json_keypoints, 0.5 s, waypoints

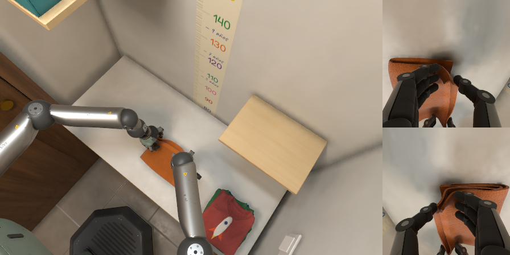R 647 -112 58, 21 11 -97, -98 1 -21, 33, tips 0 -26 145, 23 24 147, 0 25 146, -23 25 146. L 649 60 58, 22 -11 -97, 98 1 22, 29, tips 0 24 145, 23 -22 147, 0 -23 147, -23 -22 147. Base. Camera 462 -282 1176, 28 21 -94, 62 -79 1
{"right": {"points": [621.7, -125.0, 174.2, 673.5, -112.6, 63.4, 621.3, -112.1, 52.0], "thumb": [0.0, -26.2, 145.1], "index": [23.0, 24.5, 146.6], "middle": [0.0, 24.9, 146.4], "ring": [-23.0, 24.9, 146.3]}, "left": {"points": [622.8, 73.1, 174.2, 672.7, 59.9, 63.2, 625.3, 59.6, 52.5], "thumb": [0.0, 23.8, 145.3], "index": [23.0, -22.3, 146.5], "middle": [0.0, -22.6, 146.6], "ring": [-23.0, -22.4, 146.7]}, "base": [0.0, 0.0, 0.000]}

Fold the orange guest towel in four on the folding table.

{"right": {"points": [591.6, -122.4, 202.6, 663.3, -109.7, 101.1, 597.8, -108.7, 78.6], "thumb": [0.0, -35.3, 145.2], "index": [23.0, 33.6, 146.6], "middle": [0.0, 34.3, 146.4], "ring": [-23.0, 34.3, 146.4]}, "left": {"points": [590.4, 69.3, 202.8, 659.4, 55.8, 100.5, 599.2, 55.3, 79.7], "thumb": [0.0, 33.0, 145.4], "index": [23.0, -30.7, 146.6], "middle": [0.0, -31.0, 146.7], "ring": [-23.0, -30.9, 146.7]}, "base": [0.2, 0.0, 0.000]}
